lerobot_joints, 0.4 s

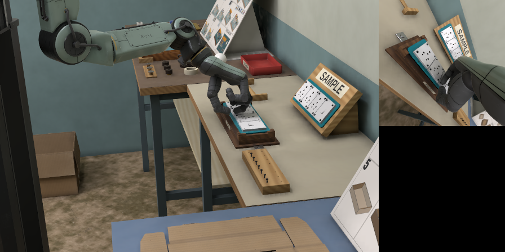R joints -44 -4 93 -40 -70 29, 470 193 45, 10 -43 -90, 97 23 0, 0, tips 22 43 129, 24 69 130, 8 53 89, -13 49 80. Torso joints 794. Base. Camera 528 -1388 619, -10 93 -36, 99 9 -4
{"j1.pos": -44.2, "j2.pos": -3.8, "j3.pos": 93.4, "j4.pos": -40.3, "j5.pos": -69.9, "j6.pos": 29.5, "grip.pos": 0, "thumb_x.pos": 21.7, "thumb_y.pos": 43.4, "thumb_z.pos": 129.0, "index_x.pos": 24.3, "index_y.pos": 69.4, "index_z.pos": 130.4, "middle_x.pos": 8.2, "middle_y.pos": 52.7, "middle_z.pos": 89.1, "ring_x.pos": -13.2, "ring_y.pos": 48.5, "ring_z.pos": 79.8, "t1.pos": 794.0, "forward.pos": 0.0, "left.pos": 0.0, "turn_left.pos": 0.0}

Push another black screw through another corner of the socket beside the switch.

{"j1.pos": -44.1, "j2.pos": -3.7, "j3.pos": 92.8, "j4.pos": -40.4, "j5.pos": -69.5, "j6.pos": 29.7, "grip.pos": 0, "thumb_x.pos": 21.5, "thumb_y.pos": 43.0, "thumb_z.pos": 129.0, "index_x.pos": 24.2, "index_y.pos": 69.3, "index_z.pos": 130.3, "middle_x.pos": 7.4, "middle_y.pos": 52.9, "middle_z.pos": 89.1, "ring_x.pos": -13.2, "ring_y.pos": 48.5, "ring_z.pos": 79.3, "t1.pos": 794.0, "forward.pos": 0.1, "left.pos": 0.0, "turn_left.pos": 0.0}
